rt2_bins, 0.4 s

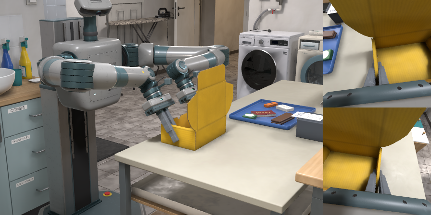R 590 -114 32, 58 0 -82, 0 -100 0, 9. L 588 111 26, 57 0 -82, -1 -100 -1, 9. Base. Camera 1412 -1330 570, -57 78 -28, 81 59 0

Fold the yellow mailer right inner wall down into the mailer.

0 128 128 127 128 128 128 243 128 128 128 128 128 128 254 128 128 128
